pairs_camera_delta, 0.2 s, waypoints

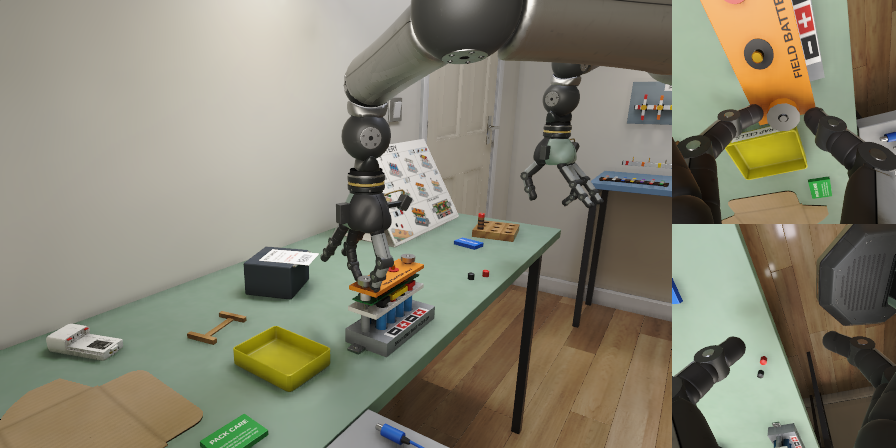R 514 -60 1127, 1 96 28, 65 20 -74, 62, tips 0 -41 138, 23 102 129, 0 39 140, -23 101 131. L 51 88 791, 2 96 27, 51 22 -83, 34, tips 0 26 145, 23 -102 129, 0 -25 147, -23 -101 131. Base. Camera 428, -1 -96 -27

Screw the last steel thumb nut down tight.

R: position x=+0 y=-1 z=+0 grip=+1 thumb thumb_x=+0 thumb_y=+0 thumb_z=+0 index index_x=+0 index_y=+0 index_z=+0 middle middle_x=+0 middle_y=+1 middle_z=+0 ring ring_x=+0 ring_y=+2 ring_z=-2 | L: position x=+0 y=-1 z=+1 rotation rx=-0.3 ry=-26.0 rz=-7.4 grip=+1 thumb thumb_x=+0 thumb_y=+1 thumb_z=+0 index index_x=+0 index_y=+1 index_z=+1 middle middle_x=+0 middle_y=+0 middle_z=+0 ring ring_x=+0 ring_y=-2 ring_z=-2 | base forward=+0 left=+0 turn_left=+0.0
